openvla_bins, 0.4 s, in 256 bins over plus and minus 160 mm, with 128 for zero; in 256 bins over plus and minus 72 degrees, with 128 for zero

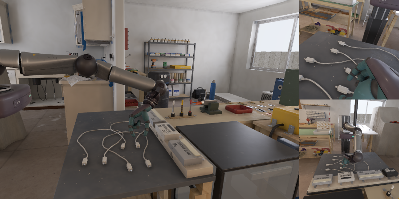R -45 148 792, 9 97 -23, -97 3 -23, 21, tips 15 21 124, 15 72 125, 6 43 74, -10 40 66, -22 39 60. Base. Camera 394, 3 -97 -25

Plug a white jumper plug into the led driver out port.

120 156 132 128 127 128 32 128 134 128 128 124 128 128 128 128 128 128 128 128 128 128 128 128 128
